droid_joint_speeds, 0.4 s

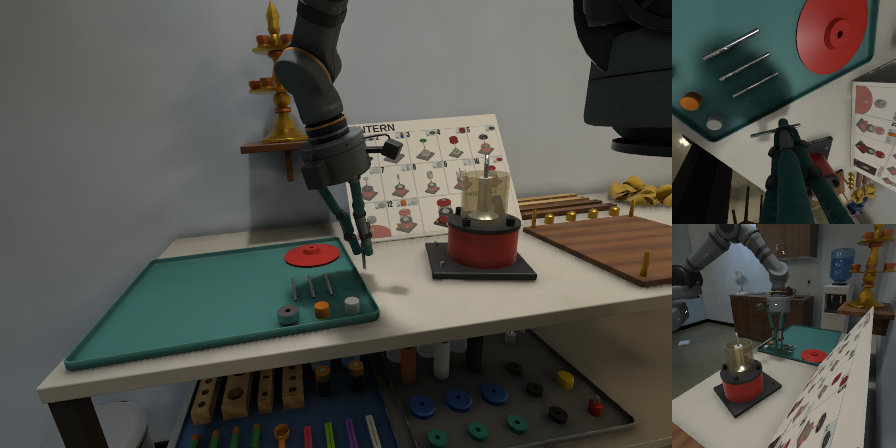R joints -30 53 46 96 -37 48 -78, 533 -152 67, -11 -25 -96, 88 -48 2, 11. Torso joints 741. Base. Camera 254 328 286, 55 -78 -30, -83 -55 -7

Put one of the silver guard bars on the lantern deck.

[-0.36, 0.20, 0.09, -0.09, -0.77, 0.40, 0.93, 0.94, -0.002, 0.000, 0.000, 0.000]
